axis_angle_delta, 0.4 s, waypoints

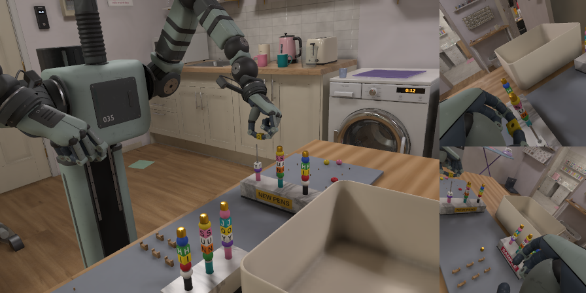R 472 -275 220, -13 32 -94, 91 41 1, 18, tips 14 18 91, 14 61 91, 6 37 62, -8 34 55. L 540 122 154, 3 -40 -91, -100 -1 -3, 4, tips 15 -26 90, 15 -49 92, 6 -38 53, -9 -36 47. Base. Camera 1003 -509 410, -65 69 -32, 74 67 -8

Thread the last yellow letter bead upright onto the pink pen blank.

right position: 0.0 0.0 0.0; gripper: 1.8; thumb: 0.0 0.0 0.0; index: 0.0 0.0 0.0; middle: 0.0 0.0 0.0; ring: 0.0 0.0 0.0
left position: 0.0 -1.5 -0.4; rotation: -0.02 -0.03 1.00 3.9; gripper: 0.0; thumb: 0.1 -0.6 -0.2; index: 0.1 0.6 -0.3; middle: 0.0 0.0 0.0; ring: 0.0 0.0 0.1
base: 0.0 0.0 0.0
